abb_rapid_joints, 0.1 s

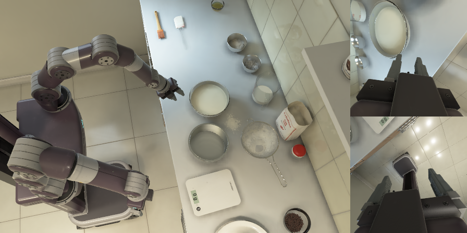R joints 21 6 4 118 0 53 2, 356 -299 1260, 0 0 -100, -38 -92 0, 94. L joints 0 40 26 89 1 -6 -82, 582 187 1041, 51 0 -86, -85 -14 -50, 35. Torso joints 890. Camera 445 -510 2351, 7 41 -91, 98 -20 -1
T_ROB_R: MoveAbsJ [20.5,6.0,3.9,117.6,0.0,52.6,2.1], vmax, fine, tool0;
T_ROB_R: g_MoveTo 94.0;
T_ROB_L: MoveAbsJ [-0.2,40.1,26.5,88.6,0.7,-5.9,-82.2], vmax, fine, tool0;
T_ROB_L: g_MoveTo 34.8;
Set_torso [889.5];

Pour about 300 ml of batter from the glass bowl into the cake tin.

T_ROB_L: MoveAbsJ [-0.9,45.3,28.2,84.7,0.2,-14.0,-87.4], vmax, fine, tool0;
